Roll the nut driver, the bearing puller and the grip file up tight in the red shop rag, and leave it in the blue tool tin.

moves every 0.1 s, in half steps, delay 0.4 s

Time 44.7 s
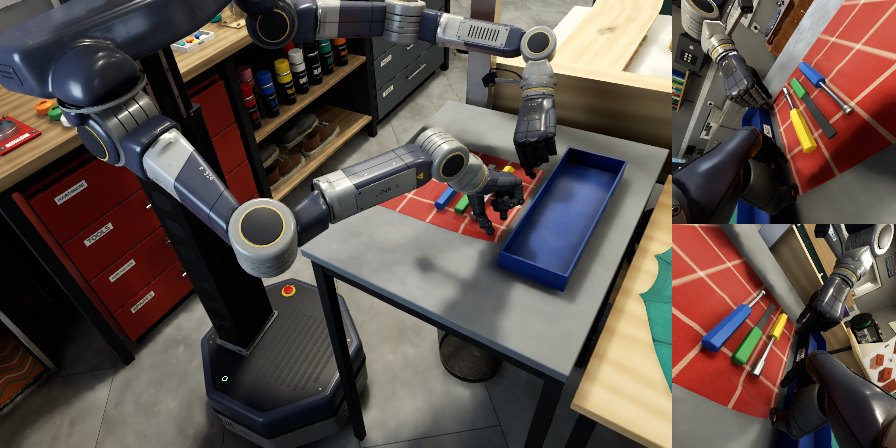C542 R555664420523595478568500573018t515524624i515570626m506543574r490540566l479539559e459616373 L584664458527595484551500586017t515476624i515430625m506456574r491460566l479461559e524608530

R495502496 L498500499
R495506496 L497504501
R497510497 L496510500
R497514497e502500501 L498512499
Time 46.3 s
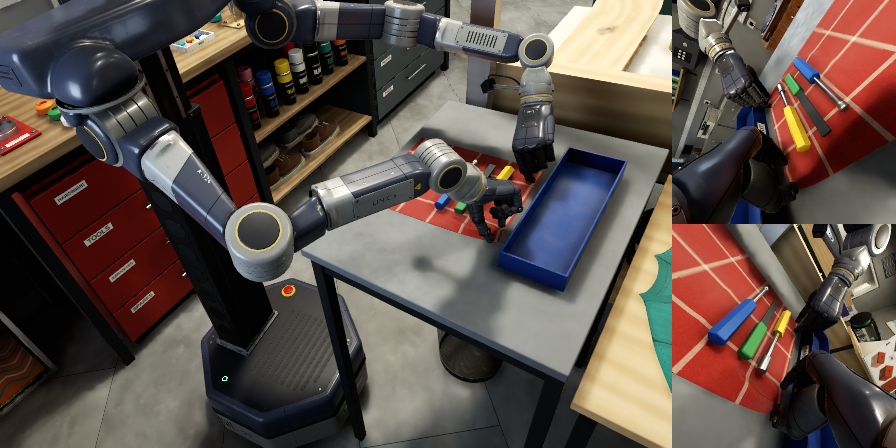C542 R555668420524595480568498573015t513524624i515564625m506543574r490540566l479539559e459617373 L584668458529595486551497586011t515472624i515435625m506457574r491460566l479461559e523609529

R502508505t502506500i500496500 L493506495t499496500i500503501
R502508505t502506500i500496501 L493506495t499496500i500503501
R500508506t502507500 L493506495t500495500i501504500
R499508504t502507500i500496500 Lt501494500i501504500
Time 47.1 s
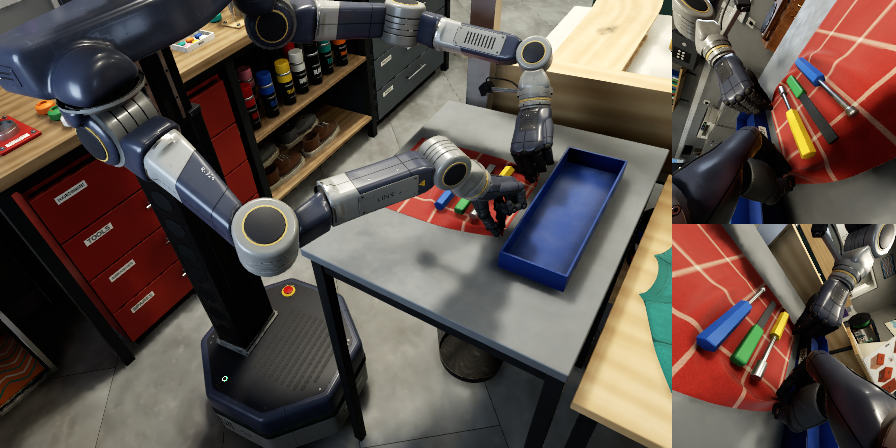C542 R557667422524595480568498573000t513533625i516552626m506543574r490540566l479539559e460617375 L582667455529595486551497586000t514463625i517447625m506457574r491460566l479461559e524608529

Rt502511499 Lt502486495i502511496m500500498r500500498l500500499
Rt503511499 Lt502480492i503518493m500500497r500500497l501500497
Rt503509499i500499500 Lt503477491i504520491m500500497
Rt504513496i501491497m500500499r500500499 Li503519492m500500497r499500497l501499497
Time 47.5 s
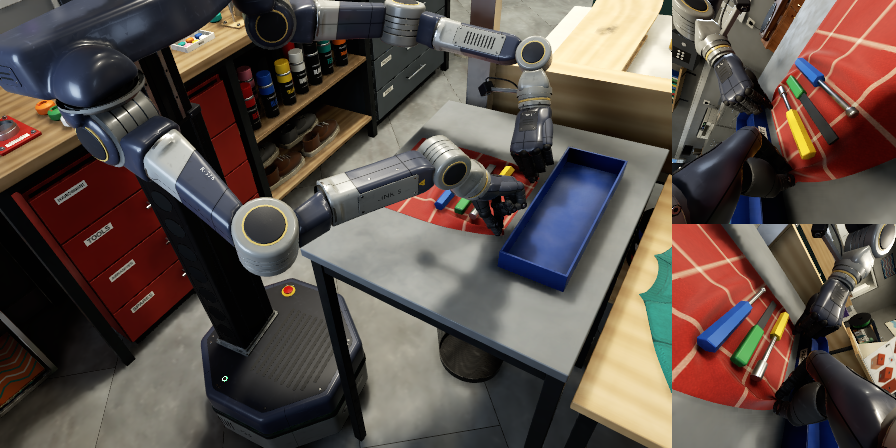C542 R557667422524595480568498573000t512536626i517550625m506543574r490540566l479539559e460617375 L582667455529595486551497586000t514462626i517448626m506456574r491460566l479461559e524608529

Rt504521493i503483493m500500497r500500497l501500498 Lm500500497r499500497
R497508501t505525491i504479491 Lm500500497l500500498
R497502503m500500497r500500497l501501497 L497500503m500500497r500500497l500500498
R492494503m500500497r500500497 L493492506499500502500i502519492m500500497l500500498
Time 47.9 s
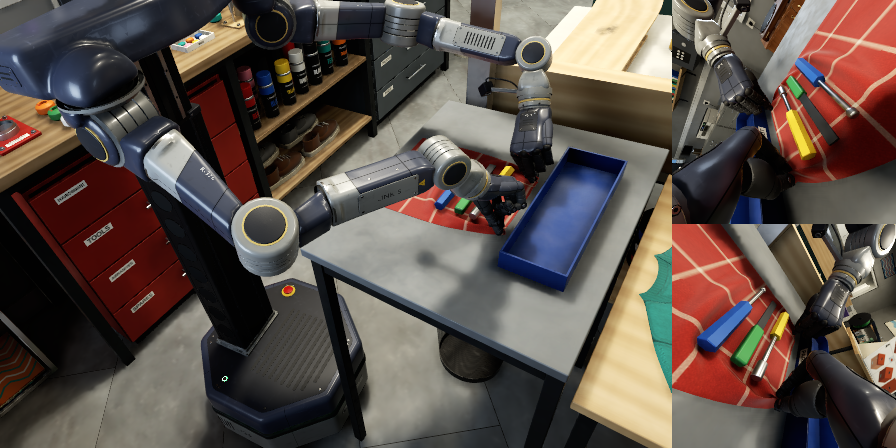C542 R557667422524595480568498573000t512538626i517552626m506543574r490540565l479539559e460617375 L582667455529595486551497586000t514462626i517448626m506456571r490460563l479460556e524608529

R489476506497500501500t507515495i502488494m500500497l500500498 L490478509497500503500m500500497r500499497l500499498
R483462510497500501500t508509497i501494497m500500497r500500497l500500498 L483462510497500503500t501480493i501517493m500500497l500499498
R474458517t508508498i501495498m500500497l500500498 L472458517t501485495i501511496r500499498
R468462521t508510497i501492497m500500497r500501497l500501498 L465464523t500487496i499509497m500499498r500499498l500499499
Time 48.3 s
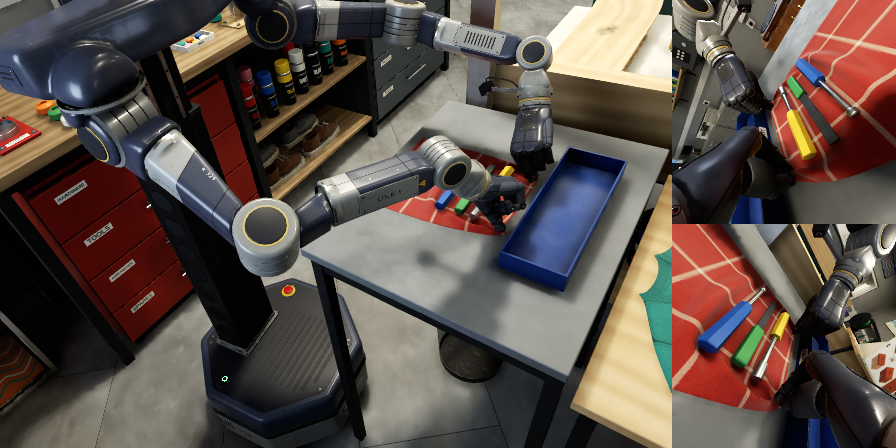C542 R557667422524595480568498573000t508546624i518545624m506544570r490540562l479540556e460617375 L582667455528595485551498586000t515462626i518448626m506456567r490460559l479460553e523608530

R461474527t508512497i501490496m500500497l500501498e496488488 L461472527e483490543
R455484531t507498501i499505502r500502499l500501499 L456482530m500499500r500499500e479494546
R452492533i499505502m500500502r500501503l500499502 L452494533e475502546
R452500534m500499505r500500505l501499505 L450502534e471508545
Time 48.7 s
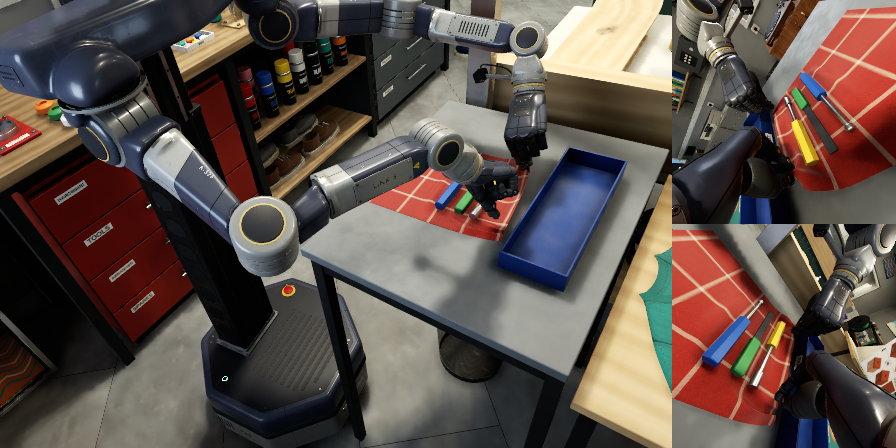C542 R551658426523595479568499573000t508545624i518546624m506544567r490540558l479540553e460614373 L576658460527595484551500586000t512461625i518448626m506456563r490458556l478458551e521606538

R452506534m500500506r500499506l501499505 L452506534e470508542
R452510533t507504499i500499500m500500504 L455510531
R459514527t507503499i501500500m500500501r500500501l500500501 L459512527
R468516521 L466514521
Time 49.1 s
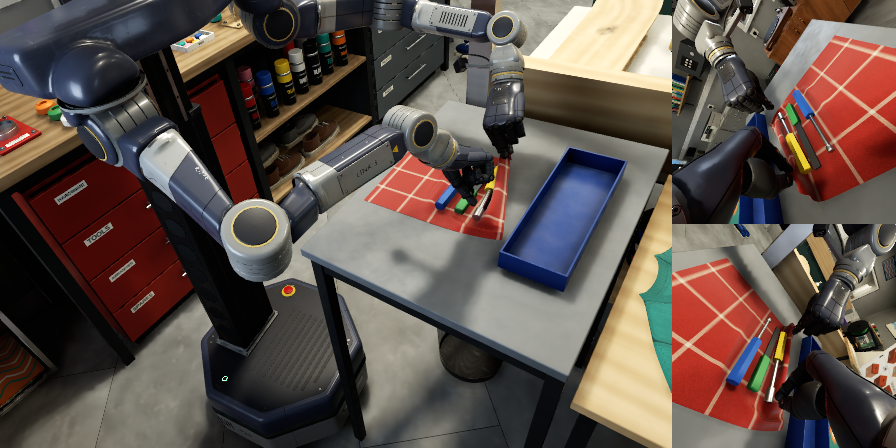C542 R541657434523595479568499573000t508543624i517548625m506543569r490541562l479540556e458614370 L566657467527595484551500586000t512461625i518448626m506455563r490458557l478458551e515606549

R479512515t506499500i500505501m500500501 L477512514
R486506509r500500501l500500501 L486506507
Rt505499501m500500502r500499502
Rt505500500 L497500501
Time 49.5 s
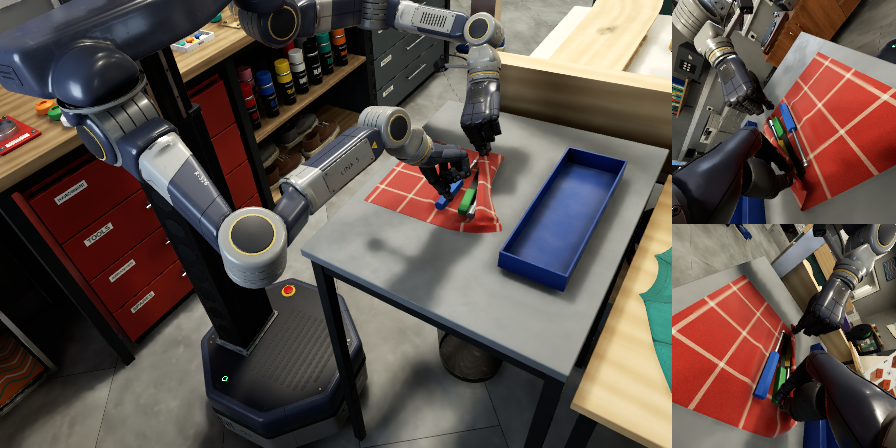C542 R534660439523595479568499573000t508543623i518546624m506543572r490541564l479539558e456617370 L559660473528595484551500586000t512461625i518448626m506455564r490458557l478458551e508609557

Ri500506502
Rt505500500l500500501
Rt505501500i501504501
Rt504503500i501500500l501500500
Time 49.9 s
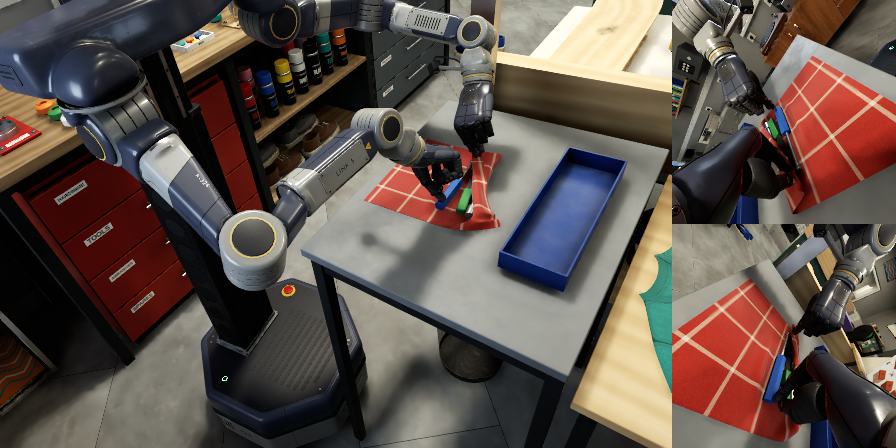C542 R532661441523595479568499573000t508541624i518546624m506543573r490540565l479539559e456618370 L557661474527595484551500586000t512461625i518448626m506455564r490458557l478458551e507610558

R498498499500498500500t503504499m500500499r500500499l500500498 L496498499
R501494496500494500500t503498500i500505501l500500499
R508486490500490500500t502486501i498517502m500500501r500501500
R517480485500484500500t502478500i498525501r500500501l500500501
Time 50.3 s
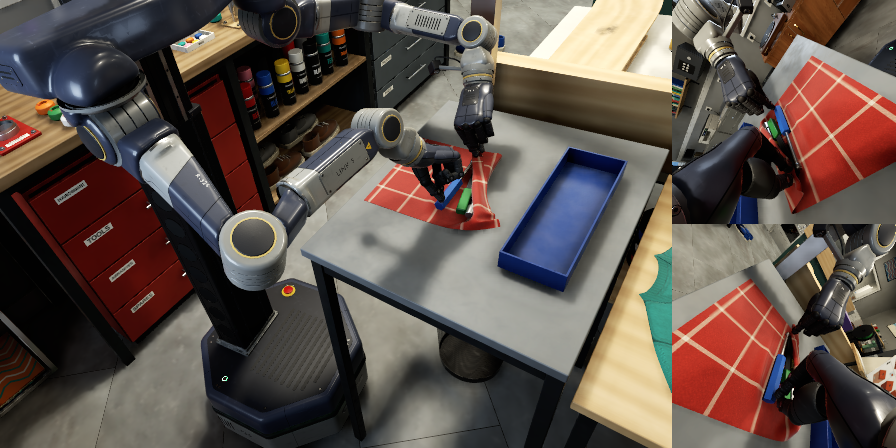C542 R532661441523595479568500573000t510541624i519548625m506543574r490540566l479539559e456618370 L557661474527595484551500586000t512461625i518448626m506455564r490458557l478458551e507610558

R523476479500476500500t501482500i498521500
R529480477500470500500t501490500i498511499
R531486476500468500500t501497500
R531492476500468500500
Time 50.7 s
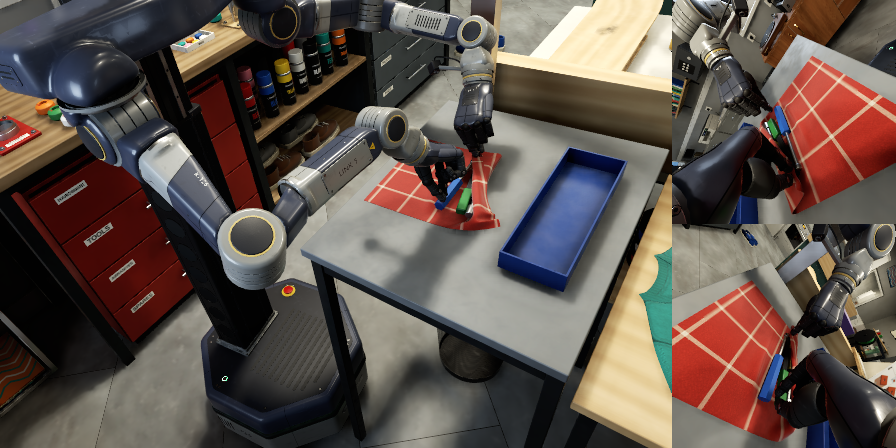C542 R536658438525595481560500580014t513526624i518567627m506543574r491540566l479539559e456616369 L557661474527595484551500586000t512461625i518448626m506455564r490458557l478458551e507610558

R532494479500466500500t501500500e516490515
R530498480500468500500
R530500480501470498500t501501500
R525504482501476498500i499499499
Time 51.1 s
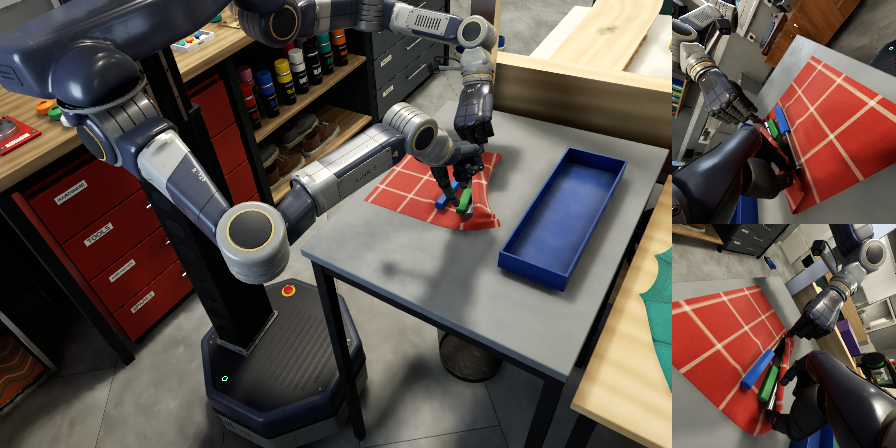C542 R543656433528595488539500592023t513520624i516573626m506543574r491540566l479539559e458613370 L557661474527595484551500586000t512461625i518448626m506455564r490458557l478458551e507610558

R521506485500480500500
R519508486498482499500i499499500
R516510487498486499500
R510508491500490500500
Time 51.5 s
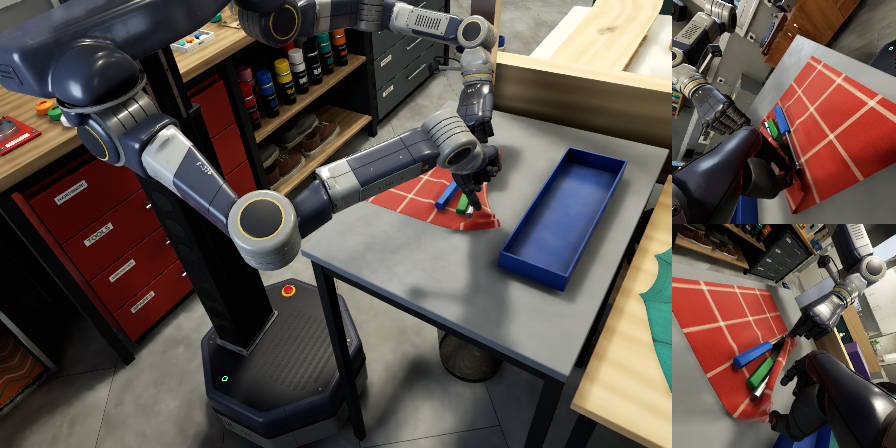C542 R550656430530595494519500598022t514521624i516573625m506543574r491540566l479539559e462612375 L557661474527595484551500586000t512461625i518448626m506455564r490458557l478458551e507610558

R506504496501494498500
hold
hold
R496500499
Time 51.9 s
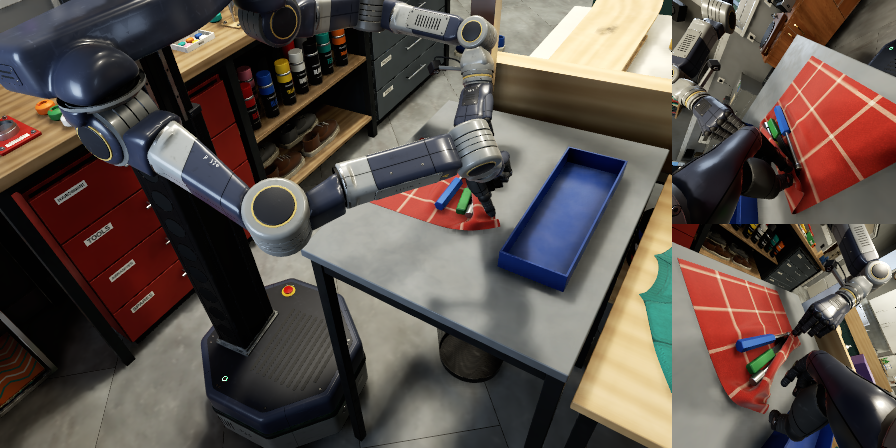C542 R554658428531595497509500600022t514521624i515572626m506543574r491540566l479539559e466611380 L557661474527595484551500586000t511461625i518448626m506455564r490458557l478458551e507610558

hold
hold
hold
R496502499500496500500
R496506499500492500500
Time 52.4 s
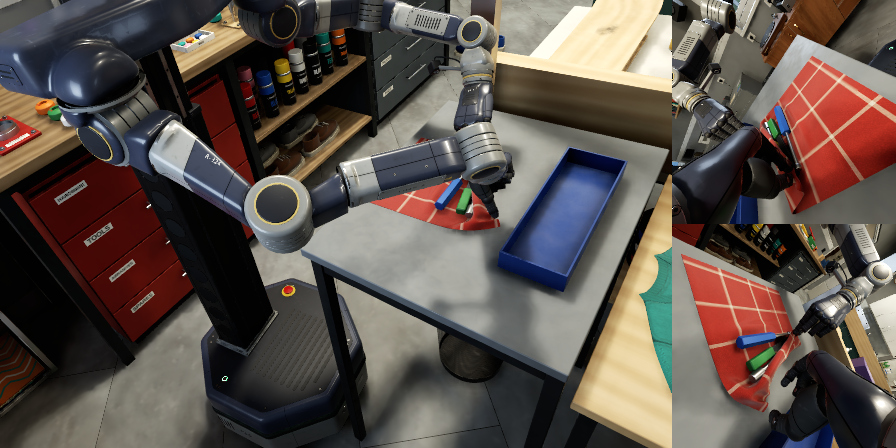C542 R554659427531595497509500600022t514521624i515572626m506543574r491540566l479539559e466611380 L557661474527595484551500586000t511461625i518448626m506455564r490458557l478458551e507610558

R496512499500488500500
R495518496500486500500
R494518498500488500500
R494518498500492500500
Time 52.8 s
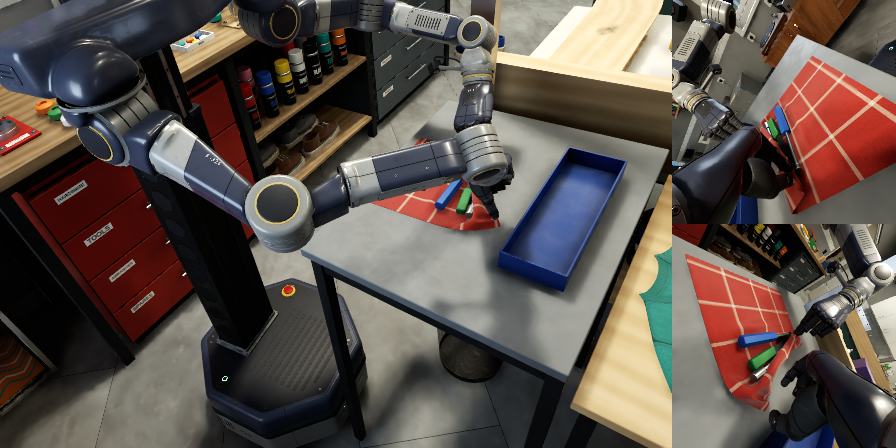C542 R554660427531595498505500600022t514521624i515572626m506543574r491540566l479539559e466612381 L557661474527595484551500586000t511461625i518448626m506455564r490458557l478458551e507610558

R494518498500496500500
R496516499
R498514499
R497514501
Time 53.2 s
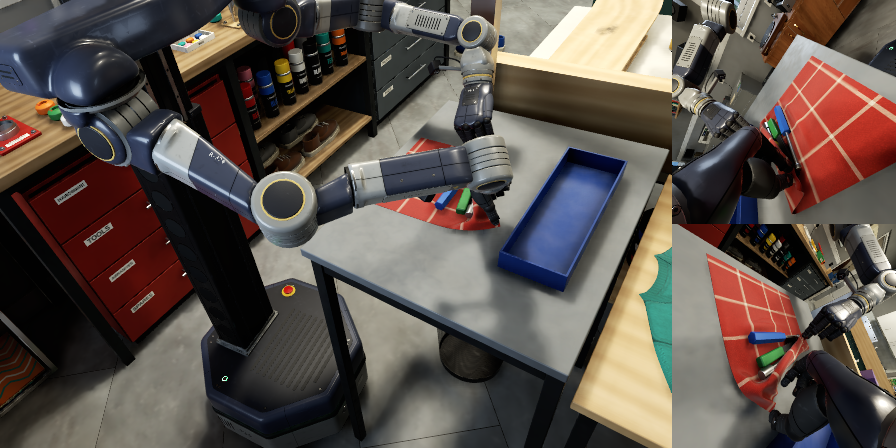C542 R554664427531595501497500600022t514521624i515572626m506543574r491540566l479539559e467613384 L557661474527595484551500586000t511461625i518448626m506455564r490458557l478458551e507610558

R496510500
R496506499
R497508497
Ri500501500
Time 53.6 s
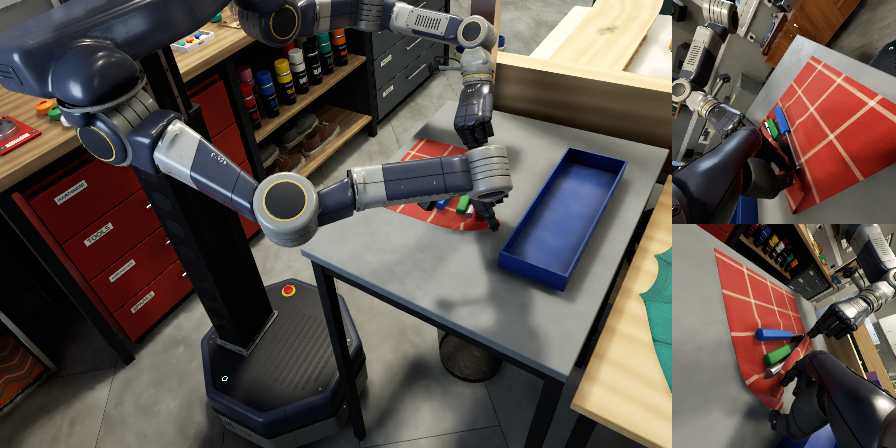C542 R554667427531595501496500600022t514521624i515572625m506543574r491540566l479539559e468614385 L557661474527595484551500586000t511461625i518448626m506455564r490458557l478458551e507610558

hold
Rt501500501
R496506499t501503501i501496500
R496506500t501504500
